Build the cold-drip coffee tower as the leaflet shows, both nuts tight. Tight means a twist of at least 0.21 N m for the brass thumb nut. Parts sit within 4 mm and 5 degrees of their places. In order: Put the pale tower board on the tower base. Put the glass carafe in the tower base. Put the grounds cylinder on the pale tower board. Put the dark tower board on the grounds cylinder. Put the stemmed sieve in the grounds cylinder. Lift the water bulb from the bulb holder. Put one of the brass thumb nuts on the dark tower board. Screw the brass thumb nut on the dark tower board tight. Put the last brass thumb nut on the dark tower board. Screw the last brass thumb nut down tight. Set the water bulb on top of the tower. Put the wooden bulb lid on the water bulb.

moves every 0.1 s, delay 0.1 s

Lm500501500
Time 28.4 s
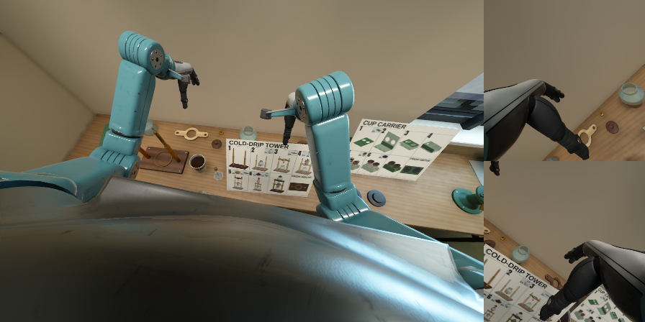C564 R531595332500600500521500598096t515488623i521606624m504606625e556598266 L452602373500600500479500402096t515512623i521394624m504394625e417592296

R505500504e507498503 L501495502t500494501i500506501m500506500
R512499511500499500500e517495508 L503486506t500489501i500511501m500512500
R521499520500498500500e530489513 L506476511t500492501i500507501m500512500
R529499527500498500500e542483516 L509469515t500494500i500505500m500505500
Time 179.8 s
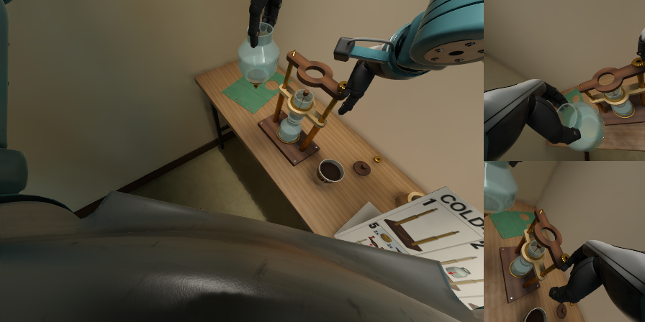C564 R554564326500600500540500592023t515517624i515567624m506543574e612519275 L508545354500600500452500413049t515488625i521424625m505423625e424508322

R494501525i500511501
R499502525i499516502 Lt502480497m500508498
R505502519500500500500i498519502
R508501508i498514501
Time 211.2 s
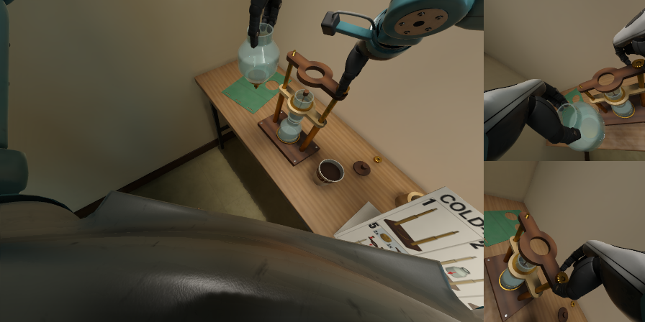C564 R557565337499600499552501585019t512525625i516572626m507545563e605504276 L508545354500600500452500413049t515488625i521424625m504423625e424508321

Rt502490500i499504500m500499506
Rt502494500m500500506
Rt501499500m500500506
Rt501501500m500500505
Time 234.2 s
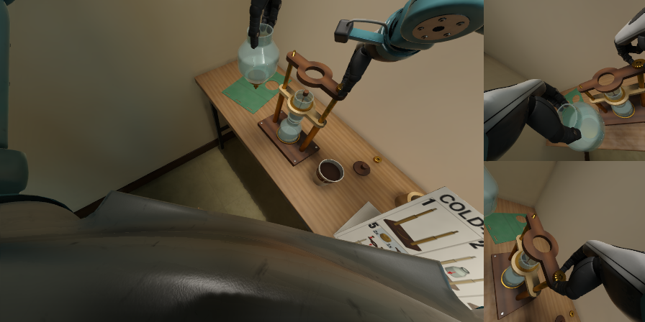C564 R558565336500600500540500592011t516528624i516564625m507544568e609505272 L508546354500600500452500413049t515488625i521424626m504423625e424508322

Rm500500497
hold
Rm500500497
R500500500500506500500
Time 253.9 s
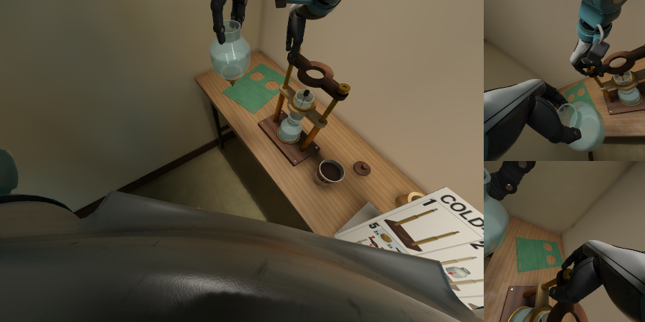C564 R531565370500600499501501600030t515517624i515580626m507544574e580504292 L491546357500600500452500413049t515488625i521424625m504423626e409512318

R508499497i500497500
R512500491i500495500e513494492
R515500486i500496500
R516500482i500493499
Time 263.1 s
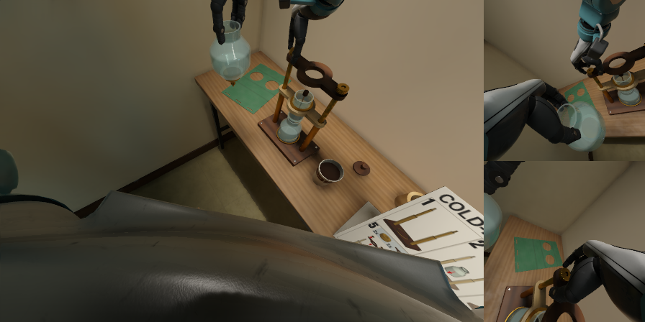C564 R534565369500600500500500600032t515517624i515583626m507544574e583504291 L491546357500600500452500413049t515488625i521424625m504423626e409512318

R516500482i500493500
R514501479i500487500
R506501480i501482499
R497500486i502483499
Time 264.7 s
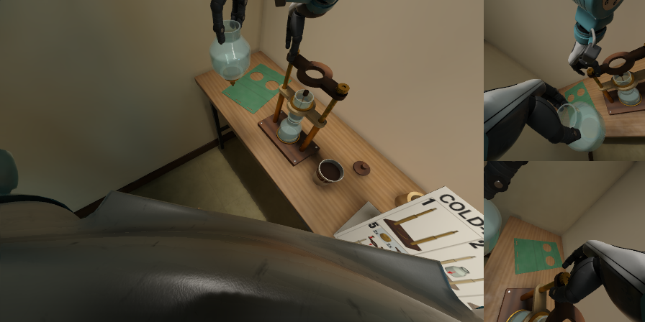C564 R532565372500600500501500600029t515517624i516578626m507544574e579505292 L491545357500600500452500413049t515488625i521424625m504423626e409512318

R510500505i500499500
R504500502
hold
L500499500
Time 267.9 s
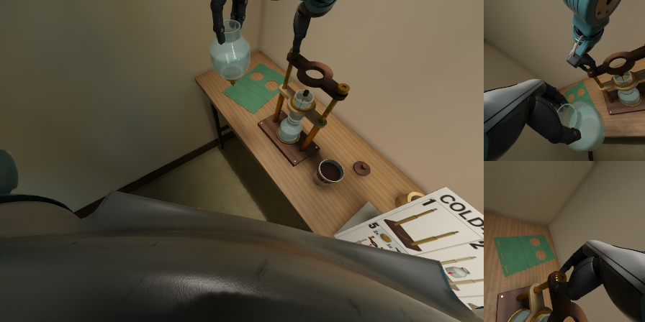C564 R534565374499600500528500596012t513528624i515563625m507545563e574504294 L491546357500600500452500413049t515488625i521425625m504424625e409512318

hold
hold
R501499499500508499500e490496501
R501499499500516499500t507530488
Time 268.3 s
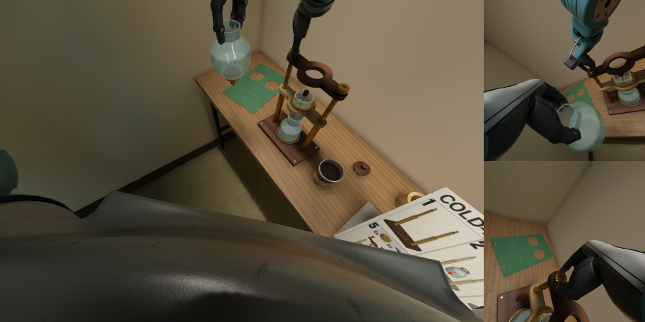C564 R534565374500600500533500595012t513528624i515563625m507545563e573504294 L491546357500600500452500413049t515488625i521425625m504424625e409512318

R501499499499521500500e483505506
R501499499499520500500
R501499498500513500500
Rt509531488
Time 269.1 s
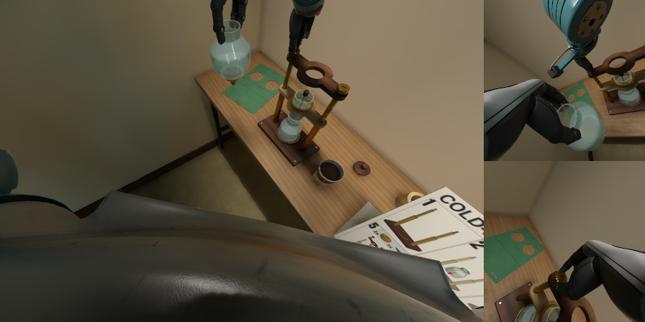C564 R534565374499600500557500582011t515528624i516563625m507545563e566506296 L491546357500600500452500413049t515488625i521425625m504424625e409512318

R502500498499514499500
R502500497499514499500
R502499497500510500500e494505502
hold
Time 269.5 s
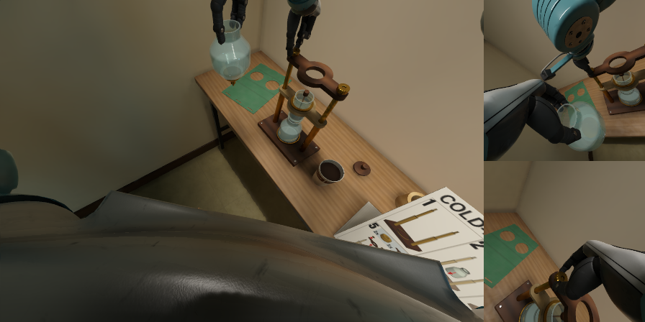C564 R534565374500600500570500571011t514529624i516563625m507545563e561508297 L491546357500600500452500413049t515488625i521425625m504424625e409512318

Rt507529488i505469486
hold
hold
R502500497499505499500e496505502
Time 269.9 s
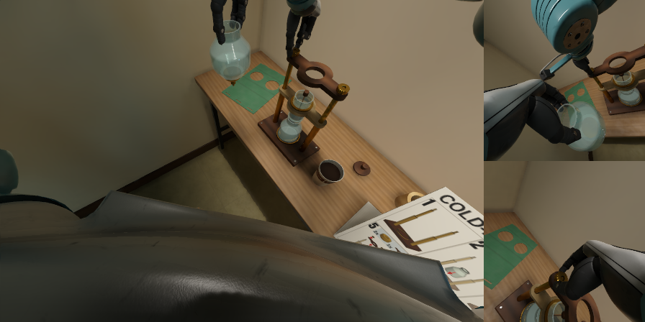C564 R534566374499600500570500571011t515529623i517563625m507545563e561508297 L491546357500600500452500413049t515488625i521425625m504424625e409512318

R502499498499509499500e494511503
R502499498500511500500
R502500497500511500500t508529489e494511504
hold
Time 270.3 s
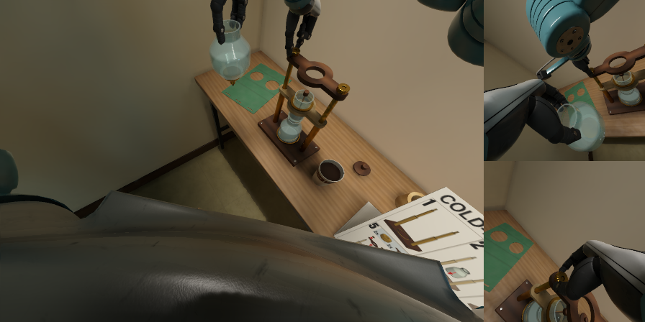C564 R534565374500600501579500562011t514529623i517563626m507545563e558512299 L491546357500600500452500413049t515488625i521425625m504424625e409512318

R502500497499504500500
Rt510529488
hold
hold
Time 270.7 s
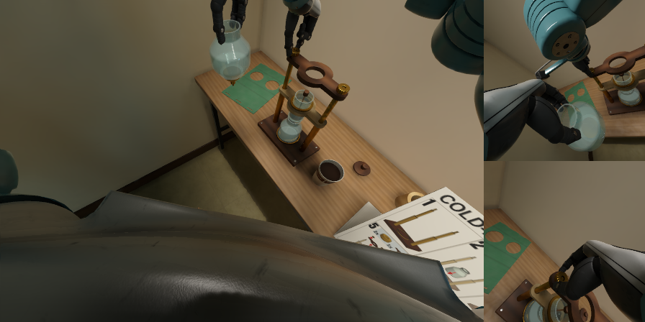C564 R534565374499600501580500560007t520531623i517562625m507545563e558513299 L491546357500600500452500413049t515488625i521425625m504424625e409512318

R501499498500500500500t502526490
R500499496t493519492i504472486
Rt492508497i505473486
hold
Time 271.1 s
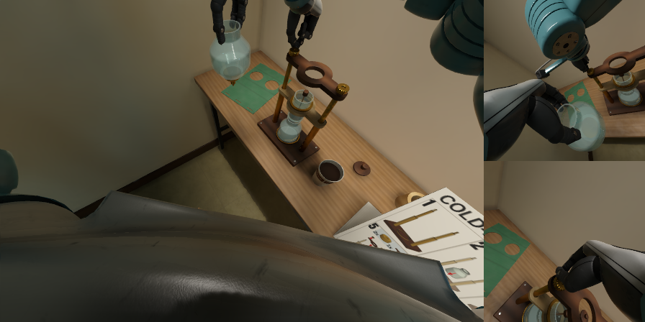C564 R535566375499600501580500560000t526552616i517555624m507545563e557513299 L491546357500600500452500413049t515488625i521425625m503424625e409511317

Rt496506498
Rt494500501i504479490m500499501
Rt492484506i501498498m500500502
Rt490472507i499516501m500497507
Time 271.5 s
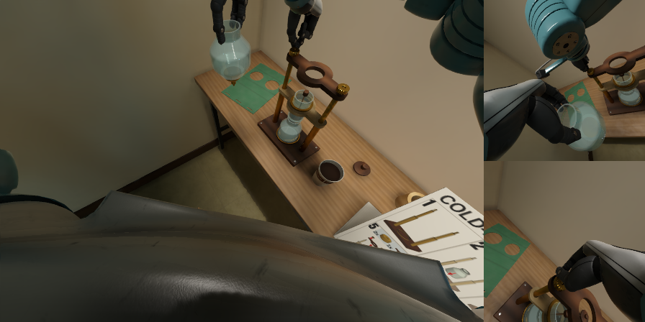C564 R535566375500600501580500560000t526552616i517555624m507545564e557513299 L491546357500600500452500413049t515488625i521425625m503424625e409511317

Rt490470507i498520501m499499506
Rt487463508i498520502
Rt485459507i499509500m500500502
Rt483455506i500502500m500500505
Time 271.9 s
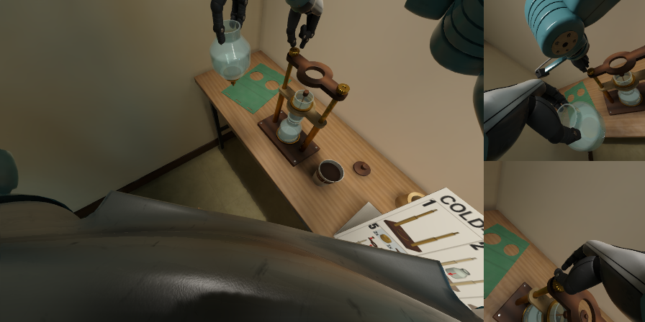C565 R536565375500600502581499559000t526545617i515576625m506543570e557513298 L491546357500600500452500413049t515488625i521425625m503424625e409511317

Rt481451505m500500504
Rt480454501
Rt497497500
Rt505516502
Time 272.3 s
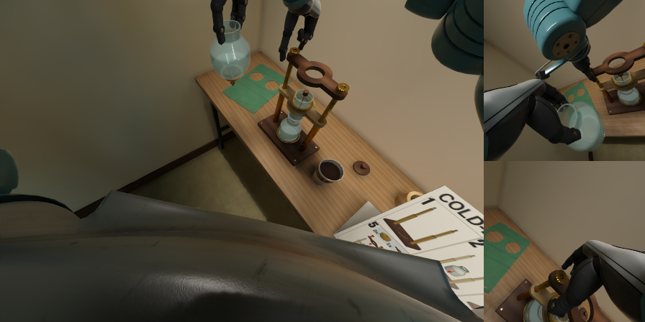C564 R534565374499600501580500560048t508496622i515576625m506543574e558513299 L491546357500600500452500413049t515488625i521425625m503424625e409512318

Rt507521502
hold
Rt502506500
hold
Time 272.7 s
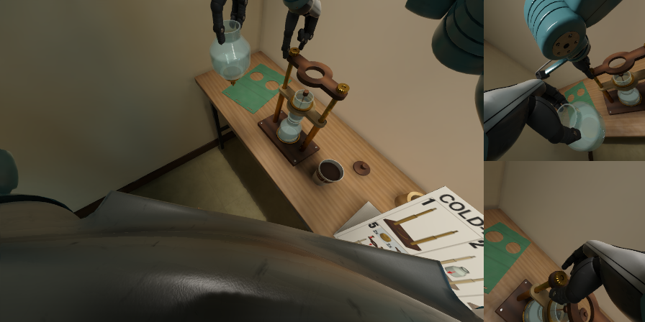C564 R534565374499600501580500560028t515517624i515576625m506543574e558513299 L491546357500600500452500413049t515488625i521425625m503424625e409512318

hold
hold
hold
hold
Rt500499500i500501500
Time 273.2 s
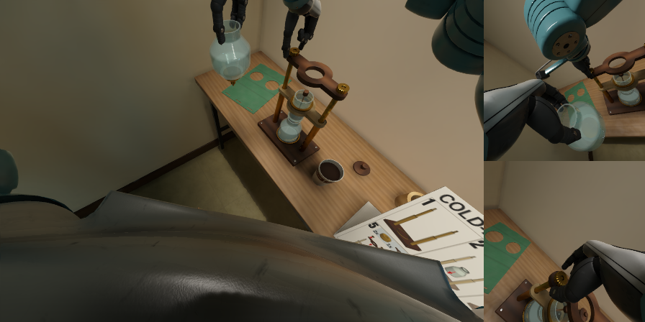C564 R534565374499600501580500560027t515518624i515576625m506543574e558513299 L491546357500600500452500413049t515488625i521425625m503424625e409512318

R501500499
R501498498499501500500
R501493498i500501500e501501501
R501487499500499500500e502501500 Le499501500
R506483501500497499500e508499500
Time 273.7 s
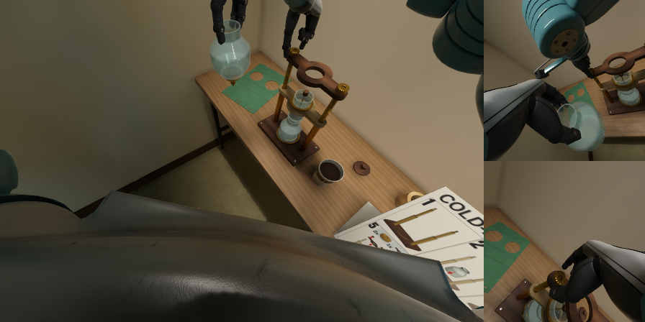C564 R534563373499600500581501559029t515517624i515577625m506543574e559513299 L491545357500600500452500413049t515488625i521425625m503424625e409511318

R513482501500494500500e518497498 L503497500
R526489501500490500500 L511492499
R539495501500486500500 L521486499
R546501499500483500500 L531480498
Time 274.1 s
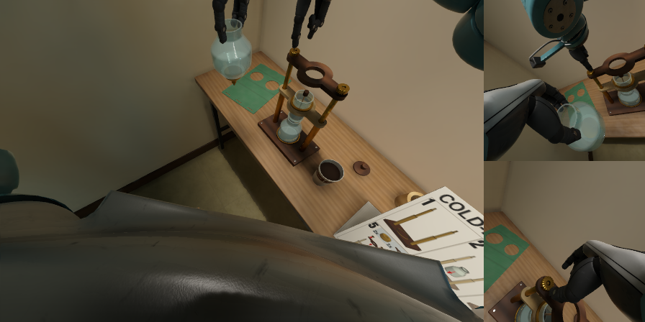C564 R543558374500600500573500568029t515517624i515577625m506543574e571512297 L494544357500600500452500413049t515488625i521425625m503424625e414510319

R546506497500482500500 L538476498
R544511493500481500500e553505481 L543475498
R542514490500481501500e550506477 L546477498e548483501
R540516487500482501500 L549478497e551482497
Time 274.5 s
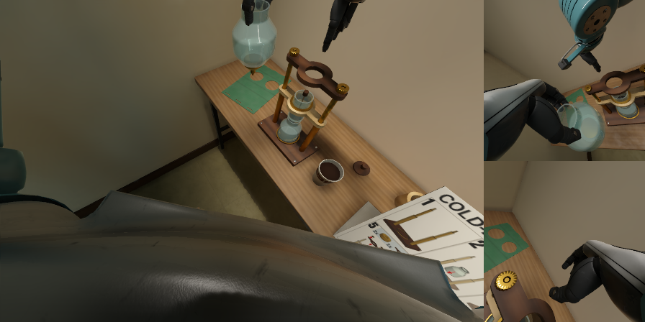C564 R561561372500600500553500585029t515517624i515577625m506543574e593514289 L510534356500600500452500412049t515488625i521425625m503424625e431503321

R536518484500482500500 L550480497e552485494
R531520480500482500500 L550484497500500500500e553490491
R527522478500482500500 L550488498e554494488
R523522476500482501500 L550495498e555499486
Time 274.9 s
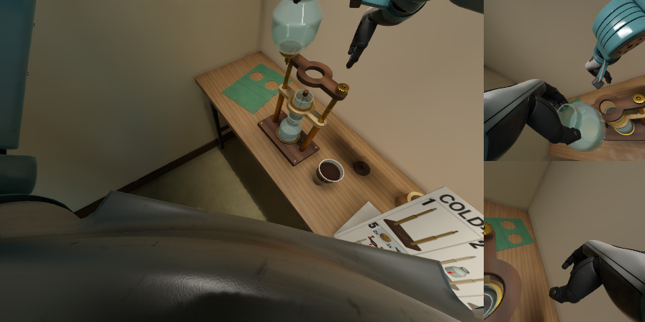C564 R575569365500600500528500596029t515517624i515577625m506543574e610519277 L531527355499600499452499413049t515488625i521425625m503424625e454499317

R520521475499483501500 L545504498501500500500e549504486
R516517479499486500500 L529515499e529508493
R513511486500489500500 L513521501e508510501
R510507493500492500500 L502520501e499509506
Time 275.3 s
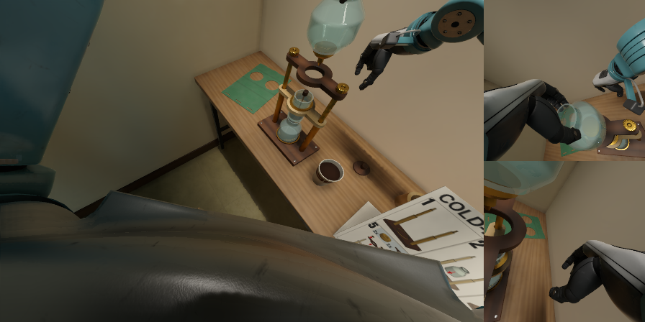C564 R583577356500600500506500600029t515517624i515577625m506543574e618524267 L547530355499600499452499413049t515488625i521425625m503424625e467502314

R510503497500494500500 L500516500e496506505
R508501499500496500500 L500510500
R505500500 L500506500
hold
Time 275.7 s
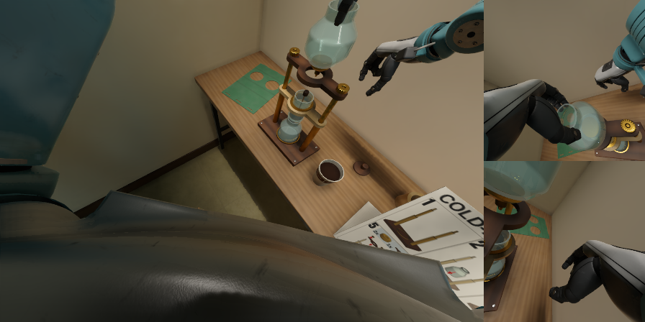C564 R587578354500600500498500600029t515517624i515577625m506543574e620525264 L547537355499600500452500412049t515488625i521425625m503424625e466504315

R501500500
hold
hold
R500500500500499500500
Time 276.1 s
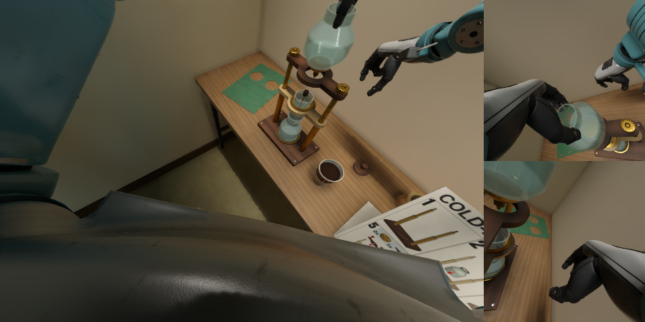C564 R588578354500600500498500600029t515517624i515577625m506543574e620525264 L547537355499600500452500413049t515488625i521425625m503424625e466504315

hold
hold
hold
L500501500500500501500
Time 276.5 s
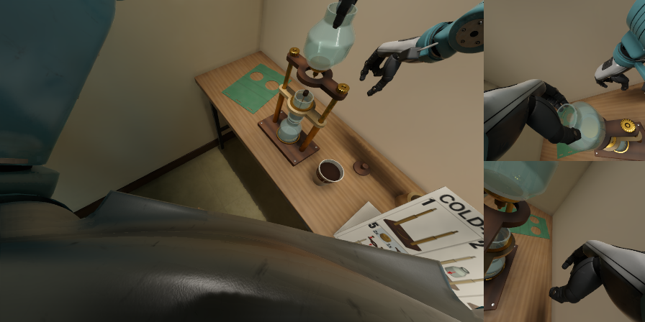C564 R588578354500600500497500600029t515517624i515577625m506543574e620525264 L547537355499600500452500413049t515488625i521425625m503424625e466504315

L501503500500500503500
L501503500
L501502500i498511499m502508498
L500503500
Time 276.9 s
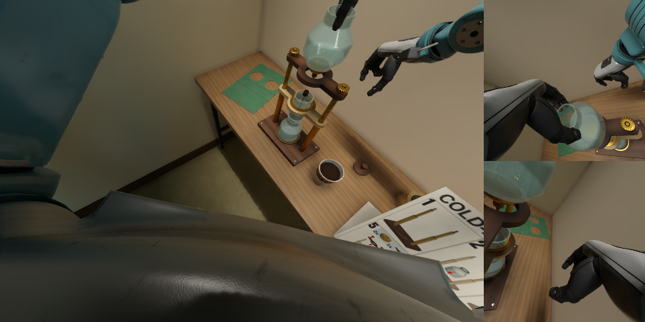C564 R588578354500600500497500600029t515517624i515577625m506543574e620525264 L548538355497600500452498413049t515488625i521425625m503424625e467504315

L500504500
L499504500
L500504500
L500505500
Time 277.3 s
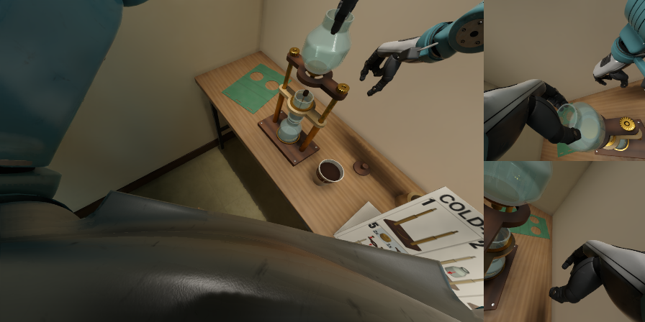C564 R588578354500600500497500600029t515517624i515577625m506543574e620525264 L548540355497600500452498413049t515488625i520425626m504424625e467505315

L500505500
L500504500
L500505500
L500505500
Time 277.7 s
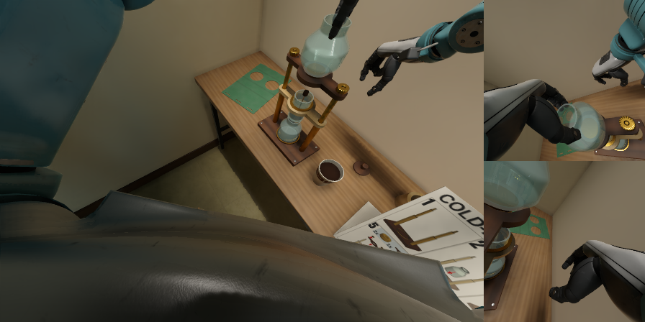C564 R588578354500600500497500600029t515517624i515577625m506543574e620525264 L548543355497600500452498413049t515488625i520425626m504424625e467507316

L499504500
L499503500
hold
L500499500
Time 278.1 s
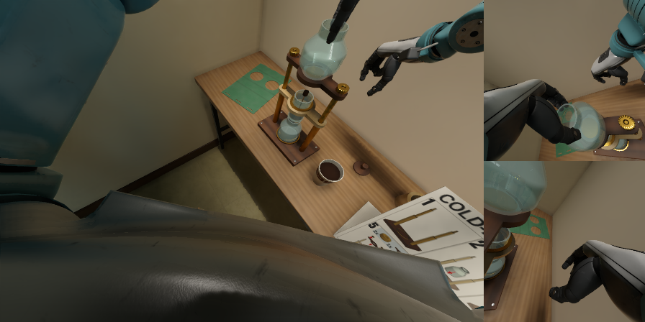C564 R588578354500600500497500600029t515517624i515577625m506543574e620525264 L548544355497600500452499413049t515488625i520425626m505424625e466507317

hold
hold
hold
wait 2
R504507495500496500500t500501500i500499500 Lt501482498i500510498m500507498
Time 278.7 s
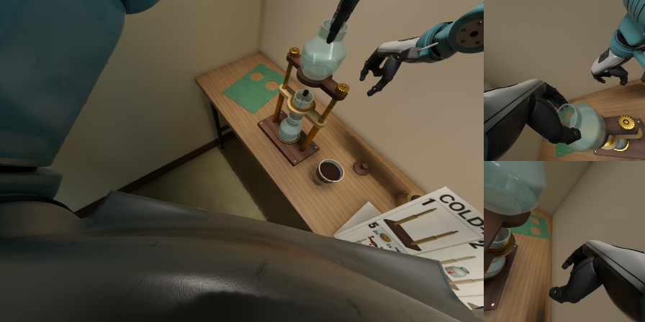C564 R588578354500600500497500600029t515517624i515577625m506543574e620525264 L548544355497600500452498413049t515488625i520425626m505424625e466507316

R509516489500492500500t500503500i500498500 Lt500492499i500505499m500503499
R514525483500488500500t501509499i501492499m500500498 L500494499t500501500i500499500m501500500
R517530480500485500500t500503500i500498500m500501500 L500488500t500501500m500499500
R518535477500483500500t500498500i500501500m500500501 L498481501t500501500i499498500m500498500
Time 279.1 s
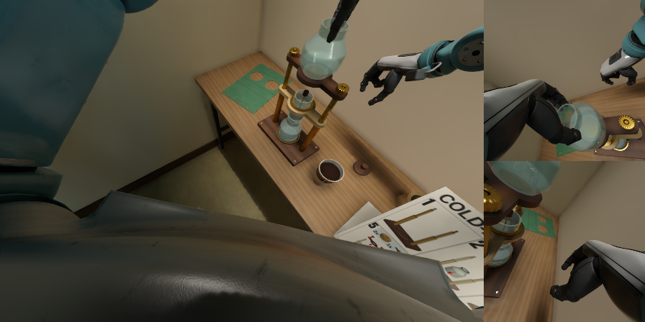C564 R593587348500600500481500598021t515523624i516572625m506543573e624530257 L547542355497600500451498413053t515490625i521423626m505422625e467506316

R520537475500482500500 L494480504t500501500i500498500m500498500
R521538474500481500500 L482491511t500504500i500492500m500494500
R521538473500481500500 L469504519t500509500i500487500m500489500
R520538473500481500500 L460518523500500499500t500510500i500486500m500487500
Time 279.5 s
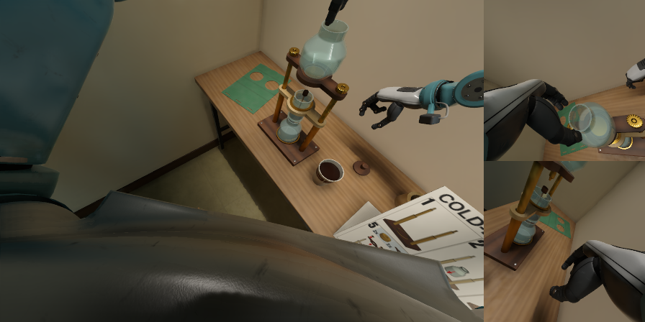C564 R601603337500600500456500590026t515518624i515575625m506543574e627537249 L540538359497600500452499413063t515494625i521416626m504416625e461505318

R519537472500481500500 L458525522t500506500e455511515
R519537470500481500500 L457529519500500499500
R519535470500482500500 L459528516
R516529474500484500500 L464524512500500499500
